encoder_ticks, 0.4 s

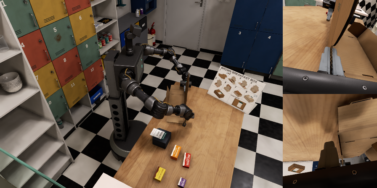R joints 84 42 -111 84 -33 26 49, 578 -200 46, 3 67 -74, -100 0 -4, 0. L joints 65 40 -107 76 9 49 -118, 554 129 56, 1 -99 -16, -100 -2 1, 2. Torso joints 761. Base. Camera 474 -1444 1305, -18 75 -64, 98 20 -3
3006,2523,789,3004,1671,2349,2606,0,2788,2508,831,2916,2145,2604,704,2,761,0,0,2048

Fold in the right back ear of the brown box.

2971,2561,825,3171,1723,2135,2629,0,2788,2508,829,2916,2145,2601,701,0,761,0,0,2048
